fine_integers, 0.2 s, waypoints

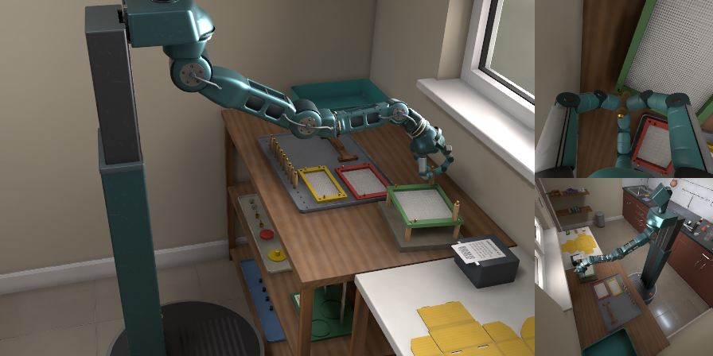R 765 -79 121, 26 -9 -96, -92 29 -27, 10, tips 0 -14 136, 11 7 136, -11 6 136. Base. Camera -92 -1473 1056, 21 83 -52, 97 -24 0
76473,-7900,12059,-17572,23882,-3335,1006,0,-1446,13623,1140,658,13561,-1070,618,13556,0,0,0

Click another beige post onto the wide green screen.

76765,-7957,11724,-17555,23875,-3338,0,0,-1116,13386,756,339,13315,-771,318,13356,-8,0,2
